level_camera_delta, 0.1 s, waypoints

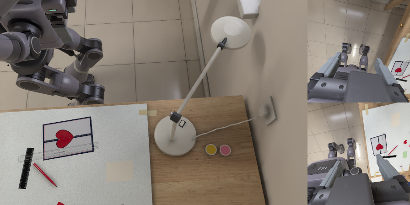R -243 597 485, 0 100 0, 6 0 -100, 94. L -120 680 794, 0 100 0, 6 0 -100, 94. Camera 1186, -1 92 38, 100 1 0

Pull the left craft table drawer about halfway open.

R500514500 L500515500
